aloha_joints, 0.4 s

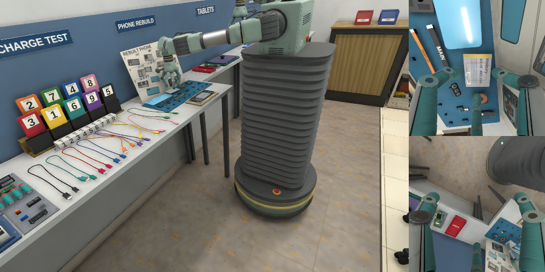R joints 103 54 -76 123 -119 133 114, 380 -247 1081, 0 0 -100, 0 100 0, 142, tips 0 -82 147, 71 41 147, -71 41 147. L joints 81 25 -89 61 -126 100 24, 625 206 847, 0 0 -100, 94 33 0, 62, tips 0 40 146, 34 -20 146, -34 -19 146. Torso joints 349. Base. Camera -298 1200 1310, 49 -68 -54, -84 -54 -8
[1.418, 0.440, -1.558, 1.061, -2.204, 1.750, 0.425, 0.44, 0.000, 0.040, 0.146, 0.034, -0.020, 0.146, -0.034, -0.019, 0.146, 1.803, 0.934, -1.332, 2.154, -2.074, 2.329, 1.996, 1.00, 0.000, -0.082, 0.147, 0.071, 0.041, 0.147, -0.071, 0.041, 0.147, 0.349, 0.000, 0.000, 0.000]

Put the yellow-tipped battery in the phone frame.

[1.384, 0.431, -1.555, 1.034, -2.207, 1.714, 0.425, 0.44, 0.000, 0.040, 0.146, 0.034, -0.020, 0.146, -0.034, -0.020, 0.146, 1.803, 0.934, -1.332, 2.154, -2.074, 2.329, 1.996, 1.00, 0.000, -0.082, 0.147, 0.071, 0.041, 0.147, -0.071, 0.041, 0.147, 0.349, 0.000, 0.000, 0.000]
